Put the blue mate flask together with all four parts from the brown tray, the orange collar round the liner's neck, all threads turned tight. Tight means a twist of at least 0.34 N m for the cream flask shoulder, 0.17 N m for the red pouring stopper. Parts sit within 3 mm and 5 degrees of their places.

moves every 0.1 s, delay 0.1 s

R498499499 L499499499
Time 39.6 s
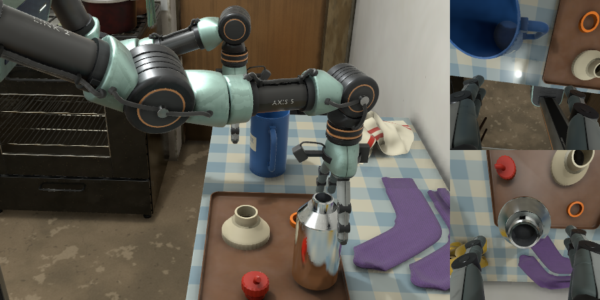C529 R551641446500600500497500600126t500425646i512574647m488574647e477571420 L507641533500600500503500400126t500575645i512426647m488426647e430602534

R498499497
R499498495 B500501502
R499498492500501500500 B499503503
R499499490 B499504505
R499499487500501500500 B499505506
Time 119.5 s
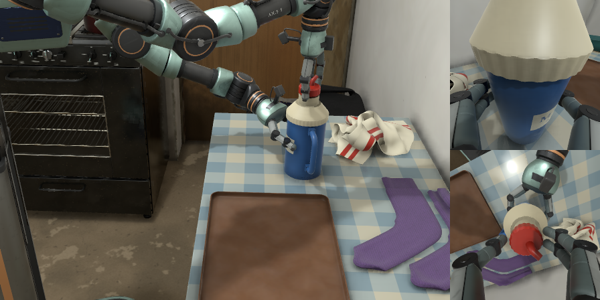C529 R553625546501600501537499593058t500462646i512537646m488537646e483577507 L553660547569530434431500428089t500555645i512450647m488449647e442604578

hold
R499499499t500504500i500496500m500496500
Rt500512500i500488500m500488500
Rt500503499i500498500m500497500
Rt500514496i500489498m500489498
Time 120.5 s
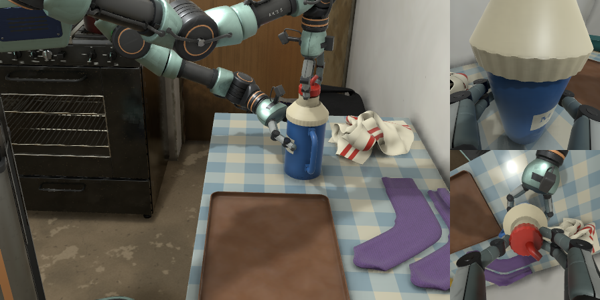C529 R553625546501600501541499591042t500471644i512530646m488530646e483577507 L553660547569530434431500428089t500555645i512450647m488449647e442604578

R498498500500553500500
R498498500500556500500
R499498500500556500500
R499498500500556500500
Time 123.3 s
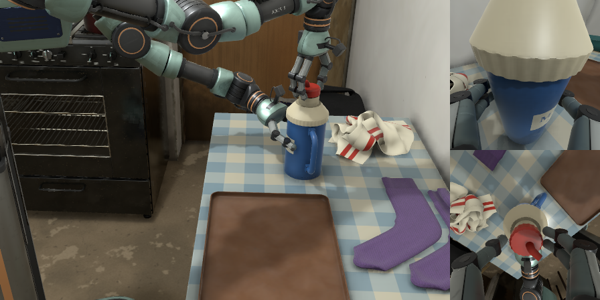C529 R554625546499600499430499429058t500462646i512536646m488537646e485574507 L553660547569530434431500428089t500555645i512450647m488449647e442604578

R498499500500447500500
R498499500500445500500
R498499499500443500500
R497499499500445500500
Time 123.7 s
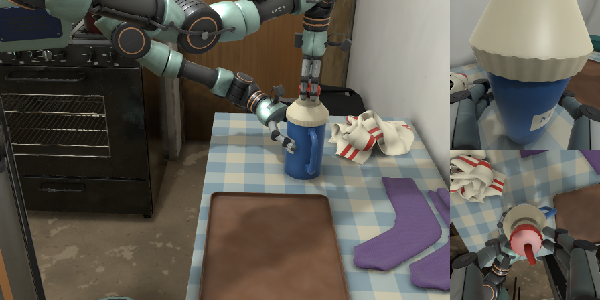C529 R554625546499600499487499401058t500462646i512536646m488537646e485574507 L553660547569530434431500428089t500555645i512450647m488449647e442604578

R497499499500445500500
R497499499500444500500
R498499499500443500500
R498499499500444500500
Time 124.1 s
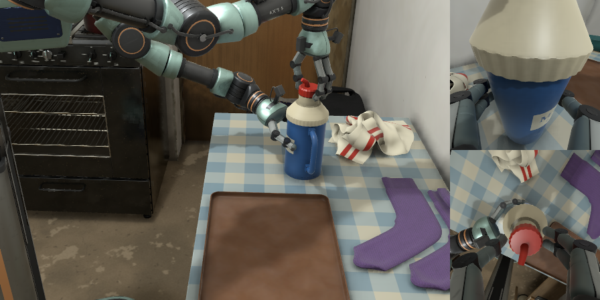C529 R553625546501600499570499428058t500462646i512536646m488537646e484576507 L553660547569530434431500428089t500555645i512450647m488449647e442604578

R498499498500445500500
R498499498500445500500
R499499498500444500500
R499499498500443500500
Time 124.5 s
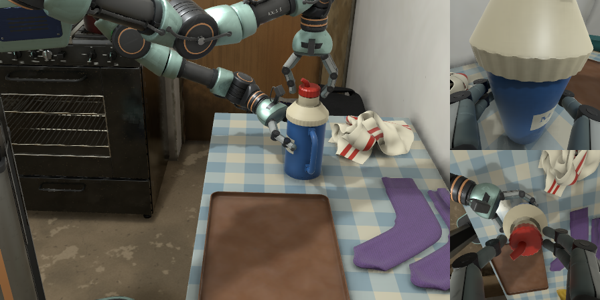C529 R553625546501600500600499500058t500462646i512536646m488537646e483577507 L553660547569530434431500428089t500555645i512450647m488449647e442604578

R499499498500445500500
R499499499500444500500
R499498499500444500500
R499498499500447500500
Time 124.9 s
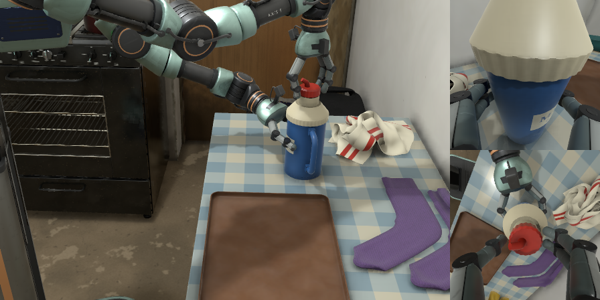C529 R553625546501600501571499571058t500462646i512536646m488537646e483577507 L553660547569530434431501428089t500555645i512450647m488449647e442604578

R499499499500466500500
R499499499500487500500
hold
hold
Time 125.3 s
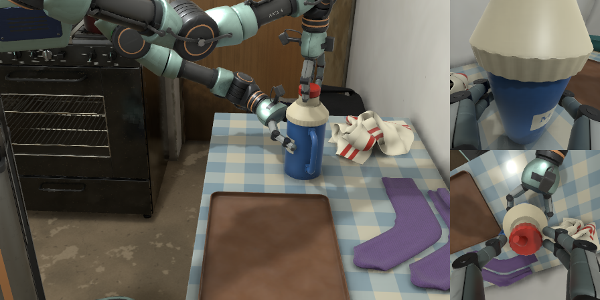C529 R553625546501600501537499593058t500462646i512536646m488537646e483577507 L553660547569530434431500428089t500555645i512450647m488449647e442604578

Rt500504500i500496500m500496500
Rt500512500i500489500m500488500
Rt500508499i500494500m500494500
Rt500502500i500498500m500498500
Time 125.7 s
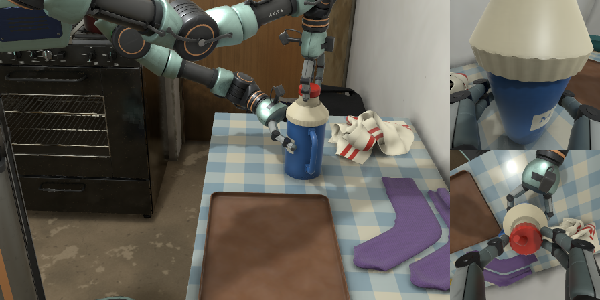C529 R553625546501600501537499593047t500468646i512532647m488531647e483577507 L553660547569530434431500428089t500555645i512450647m488449647e442604578

Rt500509498i500493499m500494499
Rt500522493i500483496m500483496
Rt500533487i500474492m500474492
Rt500533486i500474491
R498499499500503500500t500533486i500473491m500474491
R498499500500522500500
R498499500500542500500
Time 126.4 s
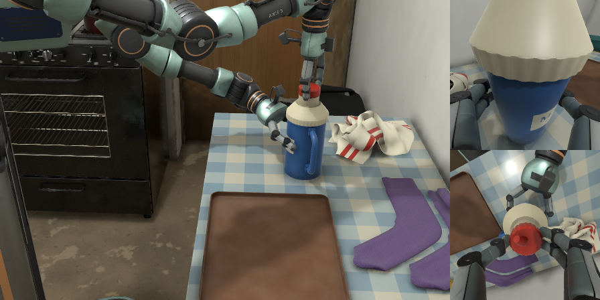C529 R553625545501600501547499588042t500471645i512530646m488529646e483577507 L553660547569530434431500428089t500555645i512450647m488449647e442604578

R498499500500553500500
R498499500500555500500
R498499500500555500500
R498499500500556500500
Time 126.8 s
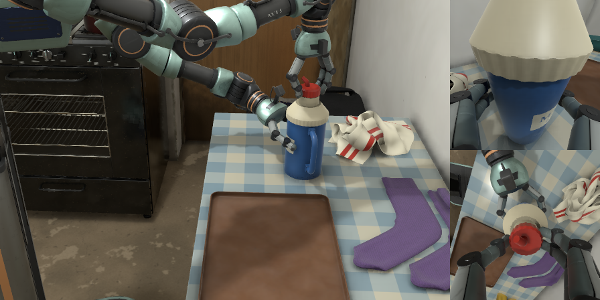C529 R553625546501600500592499540042t500470645i512530646m488529646e483577507 L553660547569530434431500428089t500555645i512450647m488449647e442604578

R499499500500557500500
R499499501500557500500
R499499500500555500500
R499499500500555500500
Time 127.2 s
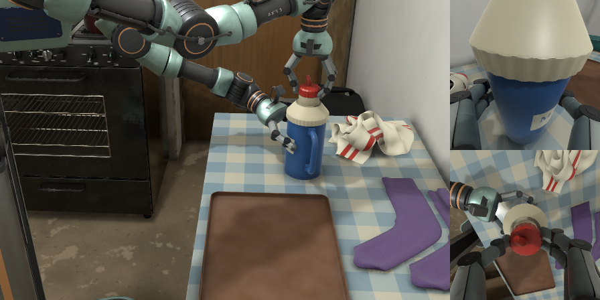C529 R553626546501600499588499453042t500470645i512530646m488529646e483576507 L553660547569530434431500428089t500555645i512450647m488449647e442604578

R499499500500556500500
R500499500500555500500
R500499499500555500500
R500499499500555500500
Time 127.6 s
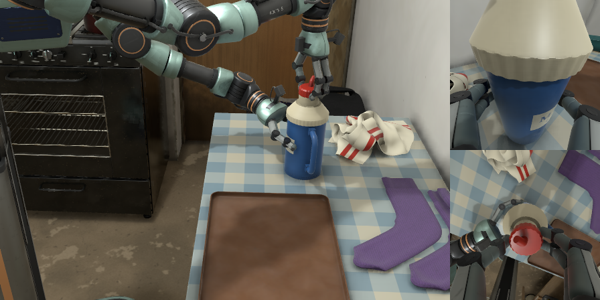C529 R553626546500600499529499404042t500470645i512530646m488529646e484575507 L553660547569530434431500428089t500555645i512450647m488449647e442604578

R499499499500550500500
R499499499500542499500
R499499499500532499500
R499499499500524500500
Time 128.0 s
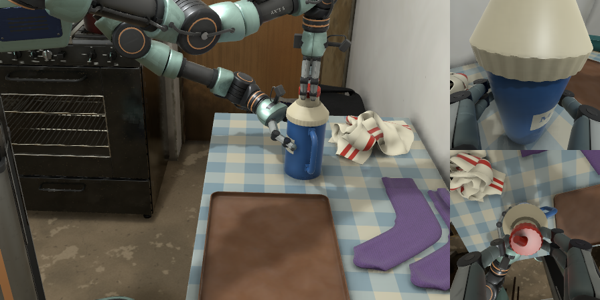C529 R553626546499600499469499405042t500471645i512530646m488529646e484574507 L553660547569530434431501428089t500555645i512450647m488449647e442604579

R499499499500521500500
R499499498500519500500
R499499499500513500500
hold
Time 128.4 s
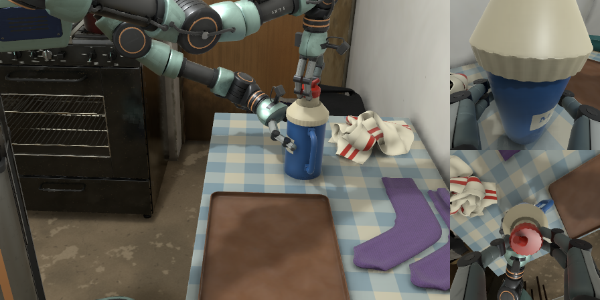C529 R553626546499600499448498415042t500471645i512530646m488530646e485574507 L553660547568530433430501429089t500555645i512449647m488449647e443604579

Lt500466497i500527497m500528497
Lt500465496i500529496m500530496
Rt500525491i500479494m500479494 Lt500473499i500522498m500523498
Rt500509498i500493499m500493499 Lt500491501i500508500m500508500
Rt500499500i500501500m500501500 Lt500501500i500499500m500499500
Rt500498500i500502500m500502500 Lt500503500i500498500m500498500
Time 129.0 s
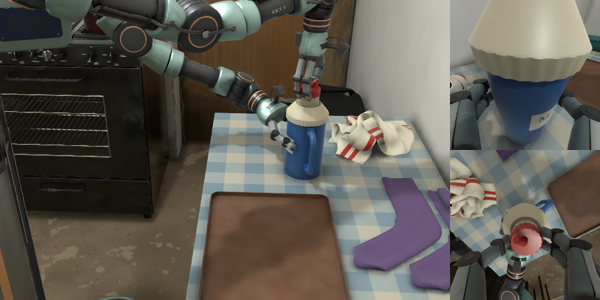C529 R553626546499600499447498415044t500470645i512531646m488531646e485573507 L553660547568530433429500429090t500555645i512448647m488448647e443604579

Rt500497500i500503500m500502500 Lt500503500i500497500m500497500
R498499499t500496500i500504500m500503500 Lt500504500i500496500m500496500
Rt500492500i500507500m500507500 Lt500508500i500491500m500492500
Ri500505500 Lt500506500i500493500
